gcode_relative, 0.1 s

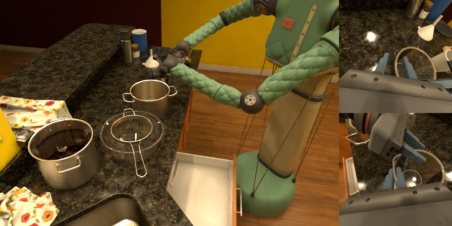R 555 -527 1022, 75 29 -59, 43 -90 10, 8. L 633 -575 1024, 8 -80 -59, -99 -13 5, 38. Camera 1318 665 1799, -43 -66 -61, -84 54 0

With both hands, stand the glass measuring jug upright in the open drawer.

T1 G91 G1 X0.0 Y0.0 Z0.0 A0.0 B0.0 C0.0 S0.0
T2 G91 G1 X-0.6 Y0.1 Z0.4 A0.0 B0.0 C0.0 S0.0
